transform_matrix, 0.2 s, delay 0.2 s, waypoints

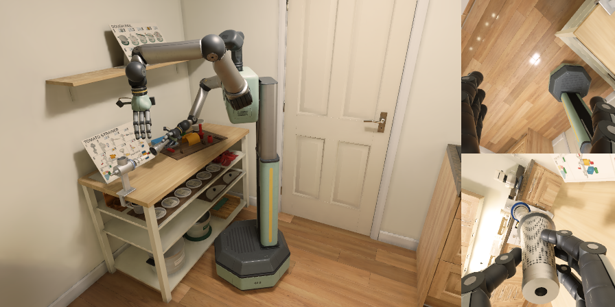R 548 -177 161, 60 76 -23, 24 -45 -86, 35, tips 0 -27 144, 23 12 146, 0 26 146, -23 13 147. L 497 459 489, 0 0 -100, 0 -100 0, 126, tips 0 76 145, 23 -74 147, 0 -74 147, -23 -74 147. Base. Camera 237 1621 886, -7 -90 -42, -99 10 -5
right matrix: 0.762 0.238 0.602 0.548 -0.463 -0.448 0.764 -0.177 0.452 -0.861 -0.231 0.161; gripper: 0.035; thumb: 0.000 -0.027 0.144; index: 0.023 0.012 0.146; middle: 0.000 0.026 0.146; ring: -0.023 0.013 0.147
left matrix: 1.000 0.000 -0.002 0.497 0.000 -1.000 -0.001 0.459 -0.002 0.001 -1.000 0.489; gripper: 0.126; thumb: 0.000 0.076 0.145; index: 0.023 -0.074 0.147; middle: 0.000 -0.074 0.147; ring: -0.023 -0.074 0.147
base: 0.000 0.000 0.000

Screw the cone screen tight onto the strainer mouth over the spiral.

right matrix: 0.707 0.411 0.576 0.549 -0.485 -0.311 0.817 -0.150 0.515 -0.857 -0.020 0.149; gripper: 0.020; thumb: 0.000 -0.003 0.135; index: 0.023 0.000 0.141; middle: 0.000 0.011 0.142; ring: -0.023 -0.001 0.141
left matrix: 1.000 0.000 -0.001 0.496 0.000 -1.000 -0.001 0.459 -0.001 0.001 -1.000 0.489
